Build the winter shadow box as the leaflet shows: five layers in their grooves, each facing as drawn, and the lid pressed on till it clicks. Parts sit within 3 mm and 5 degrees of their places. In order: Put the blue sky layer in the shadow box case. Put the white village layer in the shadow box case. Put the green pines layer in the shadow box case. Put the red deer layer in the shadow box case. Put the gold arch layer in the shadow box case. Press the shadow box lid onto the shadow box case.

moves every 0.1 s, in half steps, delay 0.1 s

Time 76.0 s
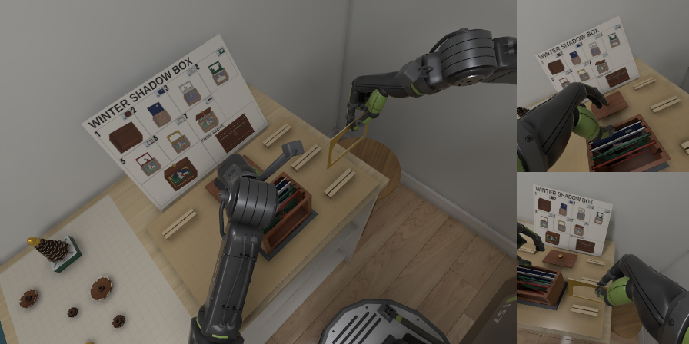C558 R530624352463590479446498584000t515539624i517551625m507545562r490543556l478542551e634607348 L476638334519594527565509425043t515482625i524424626m507424626r490460566l478461560e461634237

R454494455 L425506580497500489500
R442494445500502500500 L429518576498500490500
R436492439501502501500 L442550561500500492500
R436492437e404506516 L459580539500500494500
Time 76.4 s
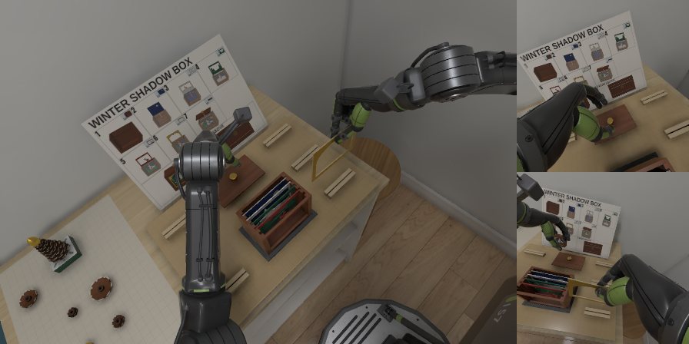C558 R519623343463590479447498585000t515539624i517551625m507545562r490543556l478542551e621610352 L461641351528593524565500424043t515482625i524424626m507424626r490460566l478461560e463627248

R435490435501500501500e401504510 L481596518
R436490437 L494592503
R436492437500500503500 L500576497500498503500
R438494441 L501550496
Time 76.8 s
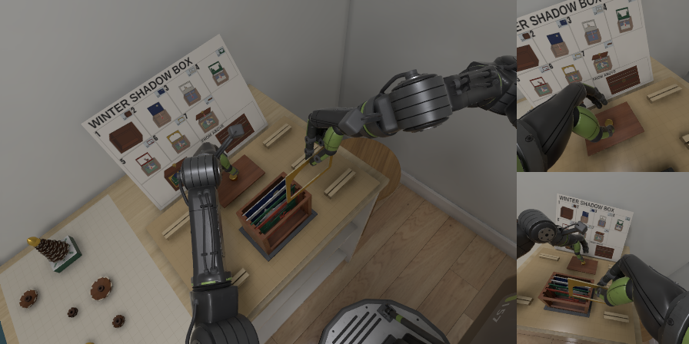C558 R505622330462590480447497585000t515539624i517551625m507545562r490543556l478542551e600612354 L458660356530593523565498424043t515482625i524424626m507424626r490460566l478461560e467630250

R442500445 L501526496
R451508453501502501500t503511497
R464512462
R476512473
